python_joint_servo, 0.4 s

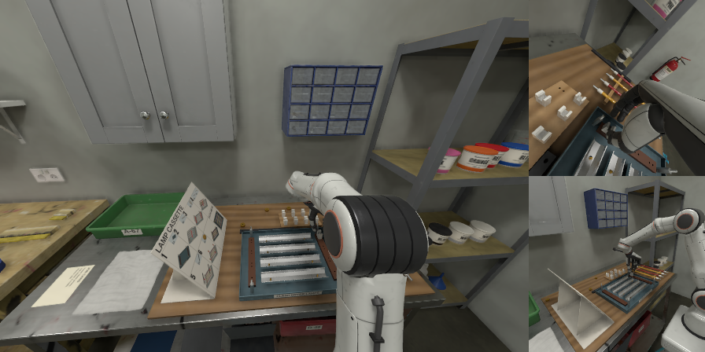R joints 3 17 100 -63 76 80, 616 -160 93, 0 0 -100, 8 -100 0, 32, tips 21 40 176, 33 93 177, 9 93 178, -14 58 90, -31 56 82. Torso joints 435. Base. Head -5 28. Camera 33 149 680, 88 -7 -46, -8 -100 0
arm.servo_j([0.054, 0.290, 1.744, -1.099, 1.328, 1.394])
arm.gripper.move(0.032)
arm.move_thumb(0.021, 0.040, 0.176)
arm.move_index(0.033, 0.093, 0.177)
arm.move_middle(0.009, 0.093, 0.178)
arm.move_ring(-0.014, 0.058, 0.090)
arm.move_little(-0.031, 0.056, 0.082)
torso.move(0.435)
base.move(0.000, 0.000, 0.000)
head.move(-0.082, 0.482)

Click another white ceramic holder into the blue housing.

arm.servo_j([0.035, 0.380, 1.466, -1.128, 1.542, 1.220])
arm.move_index(0.033, 0.094, 0.177)
arm.move_ring(-0.014, 0.057, 0.094)
arm.move_little(-0.030, 0.056, 0.084)
